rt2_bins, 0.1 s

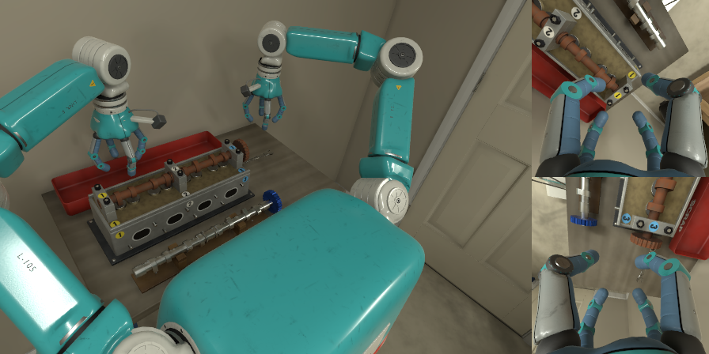R 438 -280 265, -1 0 -100, 82 -57 -1, 61, tips 0 -42 123, 32 0 124, 0 32 124, -32 0 124. L 453 109 272, 0 0 -100, -100 -3 0, 61, tips 0 42 124, 32 0 124, 0 -32 124, -32 0 124. Base. Camera -132 300 732, 52 -57 -64, -66 -74 12

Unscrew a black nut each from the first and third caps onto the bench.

0 136 134 128 128 129 91 177 128 130 128 125 128 128 128 125 128 131 128 128 130 134 127 127 128 102 177 128 125 128 125 128 128 128 131 128 131 128 128 128 128 128
